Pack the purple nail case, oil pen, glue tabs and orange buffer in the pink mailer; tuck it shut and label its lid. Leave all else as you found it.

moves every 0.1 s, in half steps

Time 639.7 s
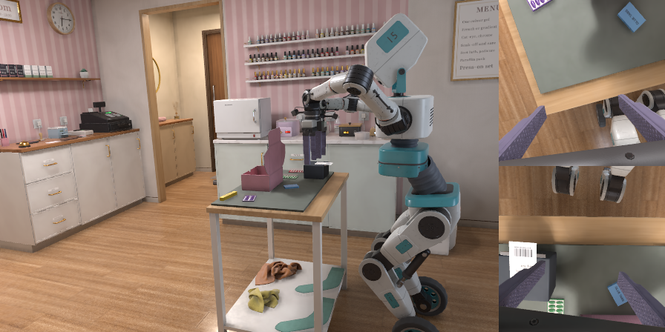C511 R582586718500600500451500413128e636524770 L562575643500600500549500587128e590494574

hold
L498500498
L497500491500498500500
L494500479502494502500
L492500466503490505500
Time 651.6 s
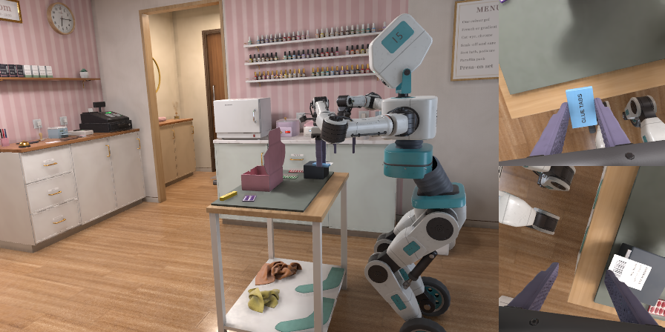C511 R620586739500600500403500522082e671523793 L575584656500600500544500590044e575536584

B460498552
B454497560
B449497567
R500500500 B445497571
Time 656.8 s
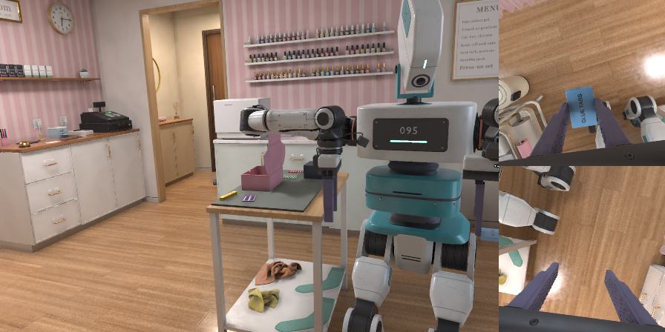C511 R550586499500600500468500405082e500523555 L627584446500600500415500552044e699537439

L496500497 B522499467
R498500502 B528499458
L498500500 B533499449
B537498441
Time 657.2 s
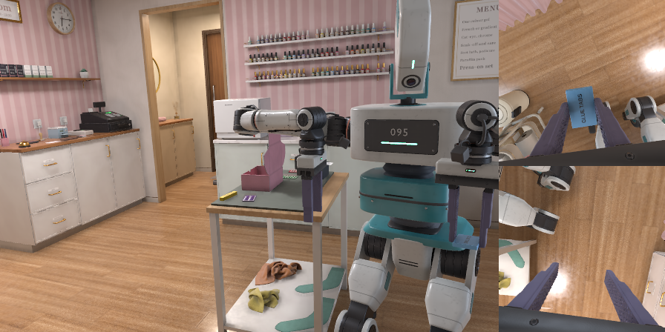C511 R536586500500600500456500410082e494523562 L607584438500600500422500563044e677536421

B541497435
L498500502 B545497430
L498500502500502500500 B547497426
B548497423
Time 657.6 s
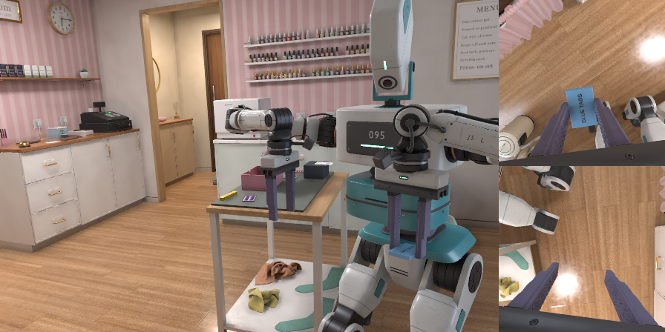C511 R515586506500600500438500421082e487523576 L570584430500600500438500578044e635536399

B549496422
L500500500 B549496423
B547497426
B544497430
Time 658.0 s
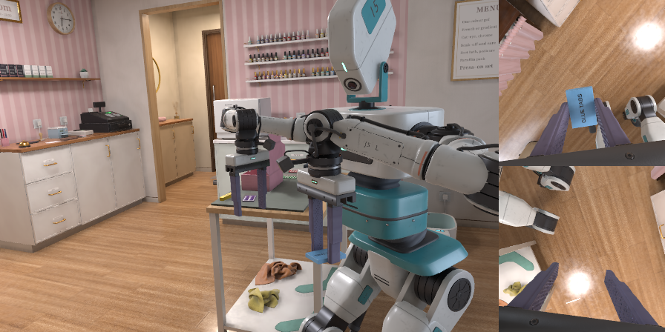C511 R493586518500600500421500438082e483523593 L528584432500600500458500591044e585537386

B541497434
B538498440
B533499448
B527499457
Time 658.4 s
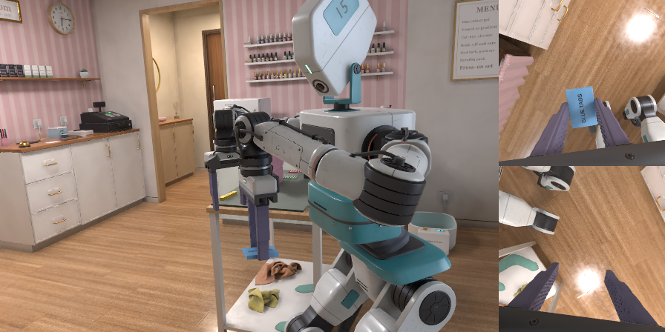C511 R478586531500600500411500454082e482523606 L497584439500600500476500597044e543537384

B521499466
B515499476
L502500498 B509500486
R500500498
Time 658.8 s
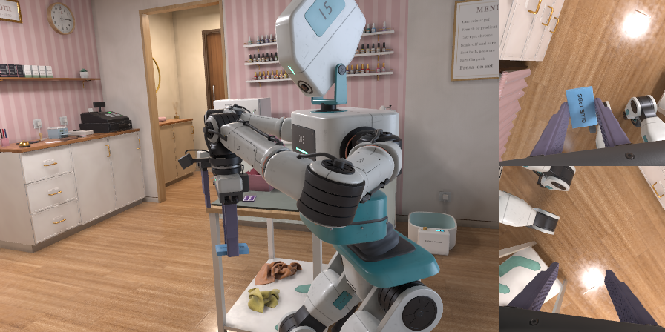C511 R472586538500600500408500462082e483523612 L484584445500600500484500599044e526537385

B502500498
B505500496
L500500500500498500500 B510500493
B514500490
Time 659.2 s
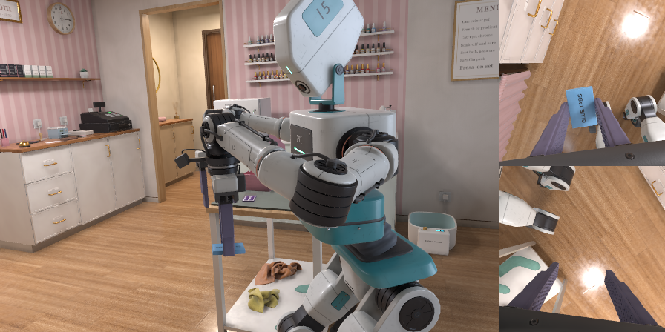C511 R471586538500600500407500463082e481523612 L481584445500600500485500599044e523537385

B517500487
B520500485
L498500500 B523500483
B526499480
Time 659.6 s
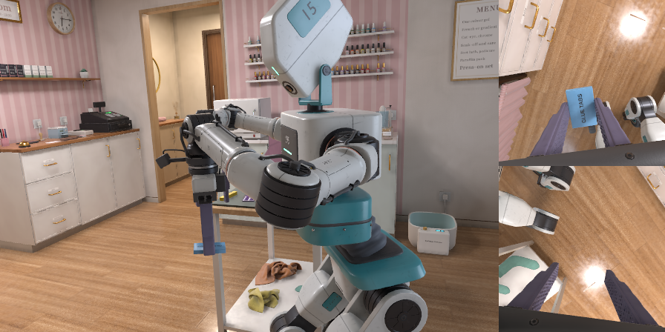C511 R463586541500600500406500467082e477523615 L470584448500600500489500599044e508537386

B530499477
L500500502 B533499475
R500500500 B536499472
B538499470
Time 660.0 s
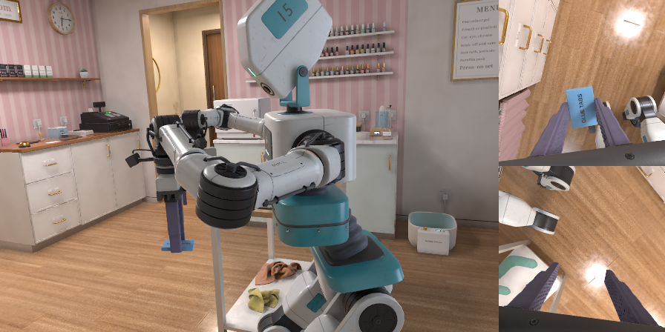C511 R452586548500600500403500474082e471523620 L451584454500600500497500600044e484537390

B541499468
B545499466
B548498464
B550498462
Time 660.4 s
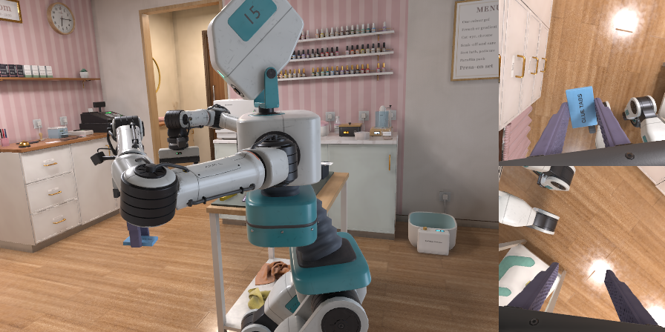C511 R436586558500600500401500485082e464523628 L425584464500600500507500600044e452537397

L500500502 B552498460
B554498458
B557498456
B559498454
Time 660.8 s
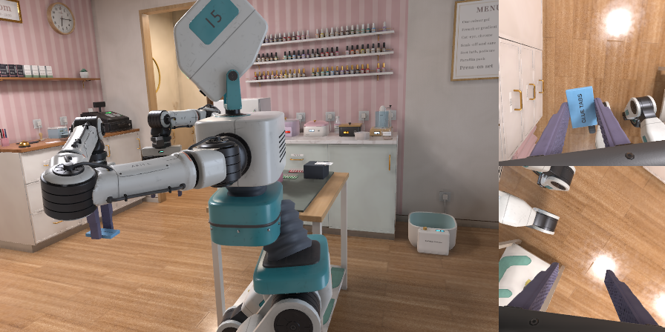C511 R419586572500600500400500498082e455523638 L396584481500600500520500598044e414537411

B561497453
B563497451
B565497450
R500500502 L500500500500502500500 B567497449
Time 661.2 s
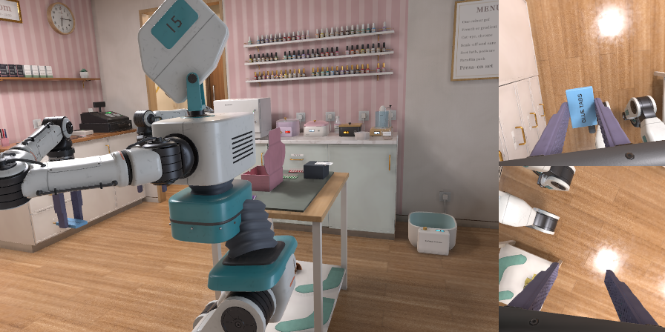C511 R402586592500600500401500513082e447523651 L365584505500600500535500594044e372537433

B568497448
B569496447
B571496446
B572496445
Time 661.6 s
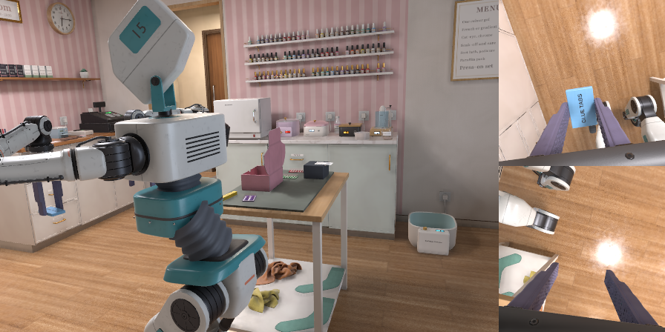C511 R386586616500600500404500529082e441523667 L336584536500600500550500586044e331537464

B572497444
B573496443
B574496443
L500500502 B574496443
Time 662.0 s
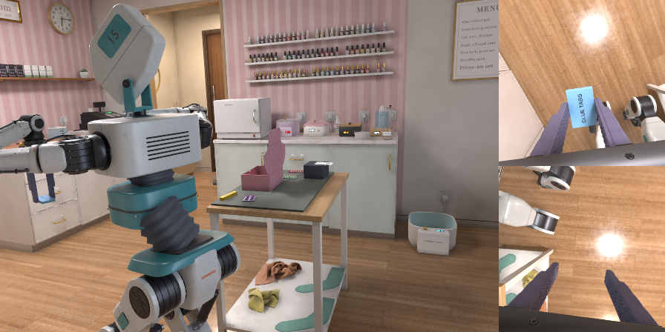C511 R374586644500600500411500545082e437523684 L311584574500600500565500576044e293537504

B574496443
B574496443
B574496443
B574496443
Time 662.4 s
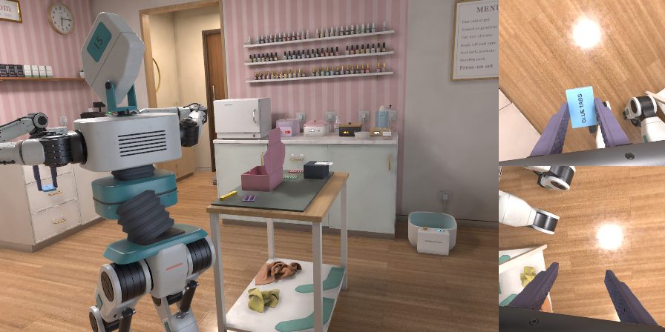C511 R367586674500600500420500560082e437523702 L293584617500600500577500563044e263537551

B574497443
B574497444
B573496444
B571496445
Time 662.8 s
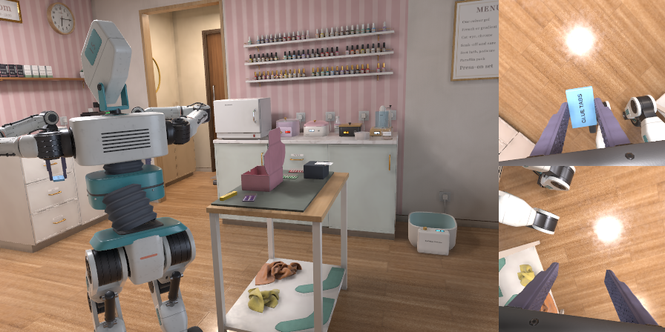C511 R366586704500600500432500574082e439523720 L282584661500600500587500549044e241537602

B570496446
B569497447
B568497448
B567497449
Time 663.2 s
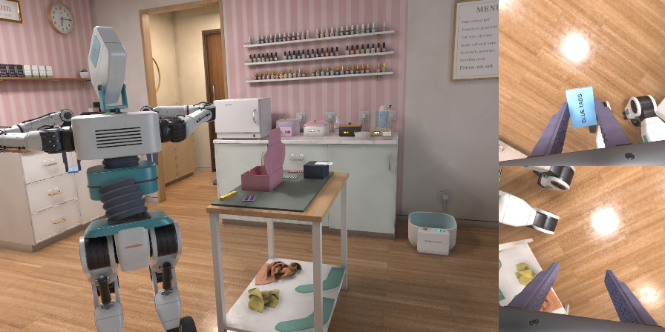C511 R369586733500600500445500584082e444523736 L280584704500600500594500534044e229537652

B565497450
B563497451
B561497452
B559497454
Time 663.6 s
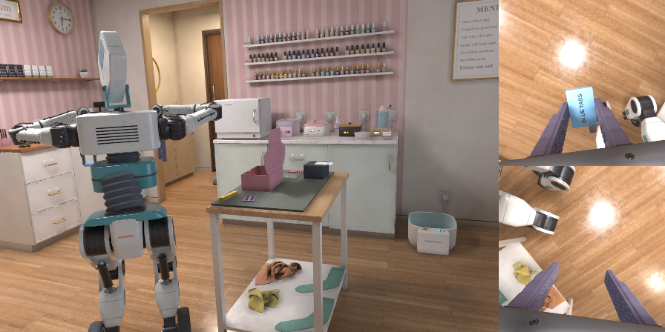C511 R377586758500600500459500591082e452523750 L284584744500600500598500519044e226537700

B557498456
B555498458
B553498460
B550498462
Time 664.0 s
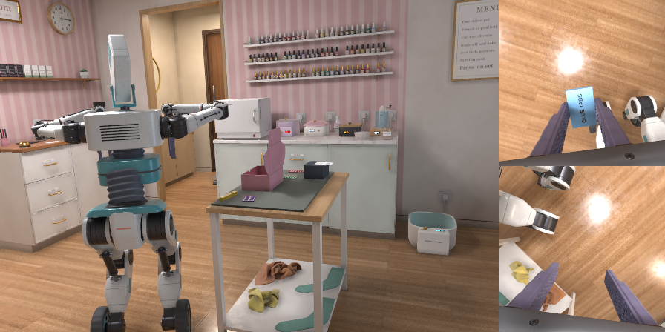C511 R386586779500600500471500596082e459523761 L293584777500600500600500506044e230537741

B547499464
B544499466
B542499468
B539499470
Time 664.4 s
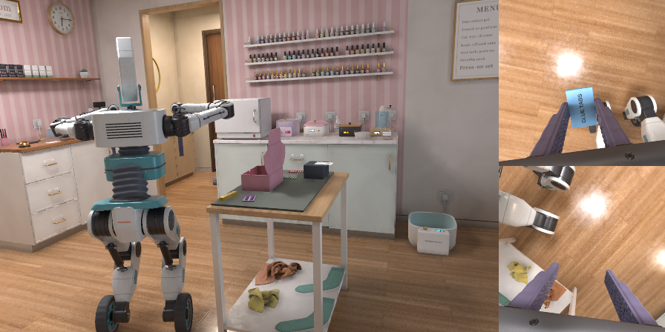C511 R396586795500600500482500598082e467523769 L303584803500600500600500495044e236537774

B536499472
B532499475
B529499477
R498500500 B526500480
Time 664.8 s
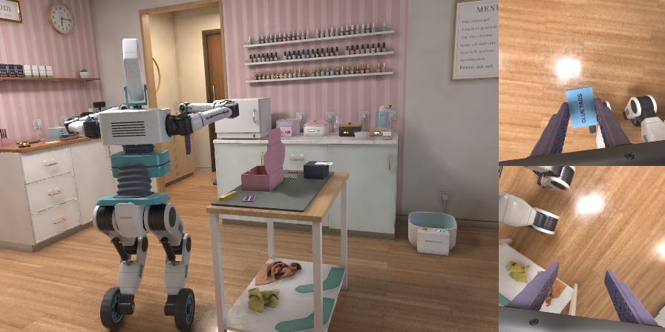C511 R404586806500600500490500599082e473523775 L312584821500600500599500487044e243537798

B523500482
L498500500500498500500 B520500485
B517500488
B513500490
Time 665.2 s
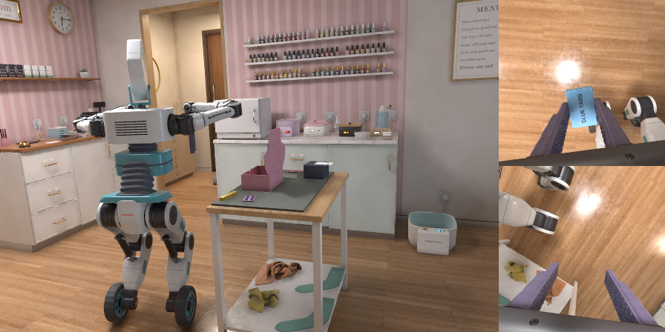C511 R410586812500600500494500600082e476523778 L318584832500600500599500483044e248537812

B510500492
B506500495
hold
hold
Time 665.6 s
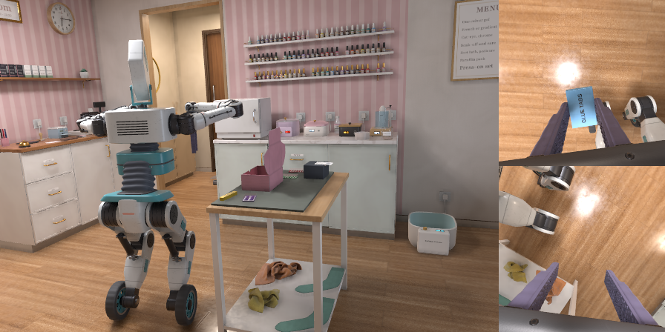C511 R411586814500600500496500600082e478523779 L320584836500600500598500481044e250537817

hold
B501500497
B503500492
B504500486
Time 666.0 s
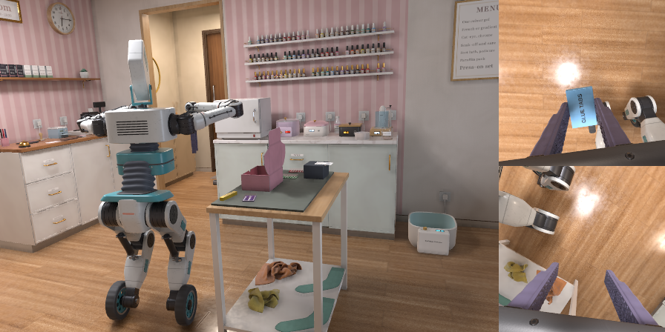C511 R412586814500600500497500600082e478523778 L321584836500600500598500480044e251537818

B506500480
B508500474
B509500469
L502500500 B510499463
